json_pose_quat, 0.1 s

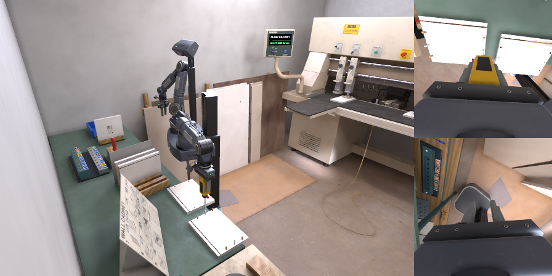R 151 -418 157, 0 0 -100, -71 -71 0, 34. L 121 796 195, 1 0 -100, 31 -95 0, 42. Base. Camera 397 1768 946, -26 -86 -43, -96 29 -1
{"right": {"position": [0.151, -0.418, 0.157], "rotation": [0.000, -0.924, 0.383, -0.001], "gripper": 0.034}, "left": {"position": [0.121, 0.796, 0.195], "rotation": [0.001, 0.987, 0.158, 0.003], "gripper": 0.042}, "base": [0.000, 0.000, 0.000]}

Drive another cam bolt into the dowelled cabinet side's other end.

{"right": {"position": [0.151, -0.417, 0.157]}, "left": {"position": [0.122, 0.795, 0.184], "rotation": [0.002, 0.988, 0.153, 0.003], "gripper": 0.032}}
